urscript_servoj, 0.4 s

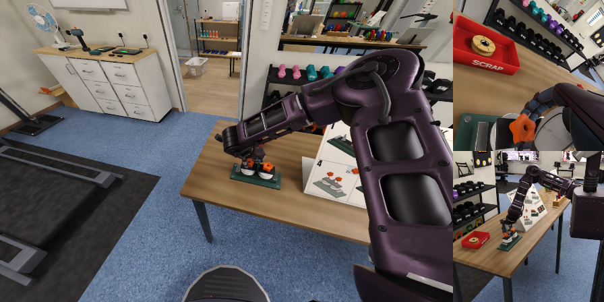R joints 114 10 -132 106 -102 75 -40, 496 -57 83, -1 0 -100, 70 -71 0, 27, tips 8 19 104, 20 59 105, 6 59 105, -8 34 52, -17 33 47. Torso joints 654. Base. Camera 131 6 525, 68 5 -73, 7 -100 0
servoj([1.9952, 0.1746, -2.3055, 1.8556, -1.7827, 1.3163, -0.6930])
rq_move(169)
set_thumb([0.008, 0.019, 0.104])
set_index([0.020, 0.059, 0.105])
set_middle([0.006, 0.059, 0.105])
set_ring([-0.008, 0.034, 0.052])
set_little([-0.017, 0.033, 0.047])
set_torso([0.654])
set_base([0.000, 0.000, 0.0000])

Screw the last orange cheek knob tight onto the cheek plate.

servoj([2.0078, 0.1422, -2.3272, 1.8233, -1.7267, 1.3108, -0.6630])
rq_move(217)
set_thumb([0.019, 0.034, 0.101])
set_index([0.019, 0.051, 0.103])
set_middle([0.005, 0.052, 0.103])
set_ring([-0.008, 0.034, 0.049])
set_little([-0.017, 0.033, 0.044])
set_base([0.000, 0.000, 0.0001])
